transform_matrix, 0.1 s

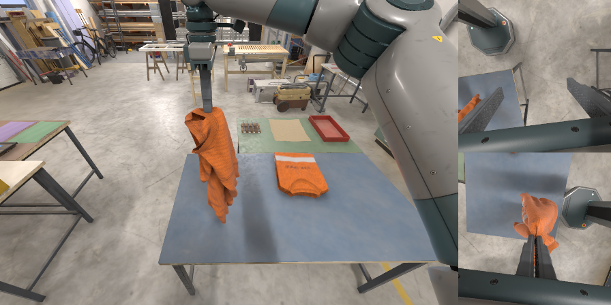R 614 65 1438, 0 0 -100, -100 0 0, 4. L 347 517 1451, 0 0 -100, 0 100 0, 128. Base. Head 0 40. Camera 140 3 1666, 76 0 -65, 0 -100 0
right matrix: 0.005 -1.000 -0.001 0.614 -1.000 -0.005 0.001 0.065 -0.001 0.001 -1.000 1.438; gripper: 0.004
left matrix: -1.000 0.000 -0.002 0.347 0.000 1.000 -0.002 0.517 0.002 -0.002 -1.000 1.451; gripper: 0.128
base: 0.000 0.000 0.000
head: 0.000 0.700

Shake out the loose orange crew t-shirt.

right matrix: 0.005 -1.000 -0.001 0.614 -1.000 -0.005 0.027 0.064 -0.027 0.001 -1.000 1.445; gripper: 0.000
left matrix: -1.000 0.000 -0.001 0.347 0.000 1.000 -0.001 0.517 0.001 -0.001 -1.000 1.451
